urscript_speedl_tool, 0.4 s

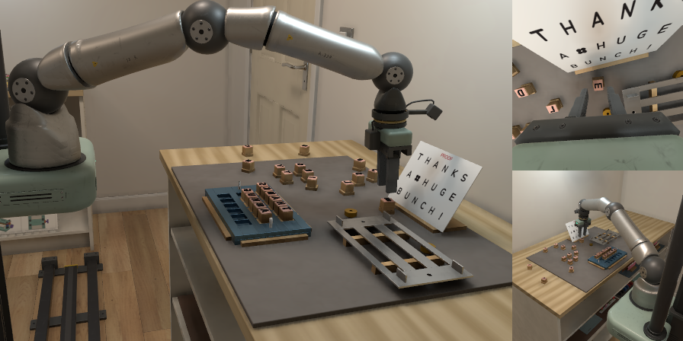R 277 339 984, 7 100 1, 15 0 -99, 34. Base. Camera 411, 1 31 95, 100 -3 0

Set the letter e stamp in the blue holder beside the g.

speedl(in_tool([0.008, 0.002, 0.001, 0.02, -0.02, -0.05]), a=5)
rq_move(176)
set_base([0.000, 0.000, 0.000])
